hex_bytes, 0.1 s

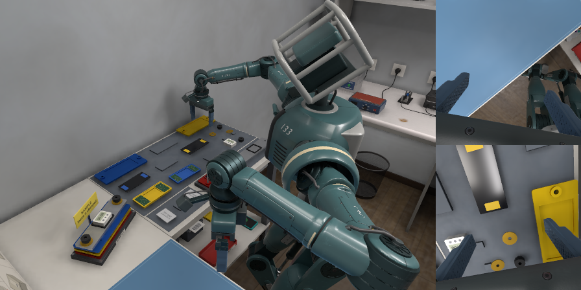R -64 748 1393, 1 100 -1, -77 1 64, 100. L 22 589 515, 0 100 0, 8 0 100, 110. Base. Camera 849, 1 54 84, 100 -2 0

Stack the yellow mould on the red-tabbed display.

75A901809800800800162800800800800800800000800800800
